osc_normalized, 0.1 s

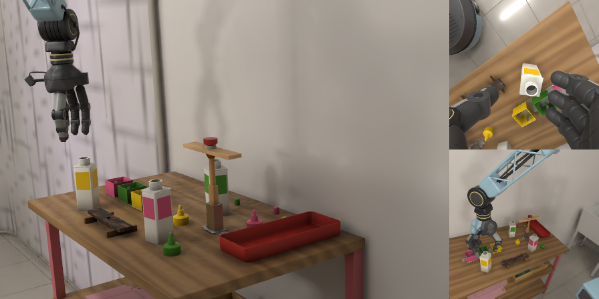R 529 511 227, 0 0 -100, 50 87 0, 71, tips 0 -49 176, 30 45 178, 0 45 178, -30 45 178. Camera 165 -1229 516, 42 88 -21, 90 -44 -5

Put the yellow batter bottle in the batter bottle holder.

[0.040, 0.001, -0.032, -0.006, -0.004, -0.031, 0.07, 0.000, 0.000, 0.000, 0.000, 0.000, 0.000, 0.000, 0.000, 0.000, 0.000, 0.000, 0.000]
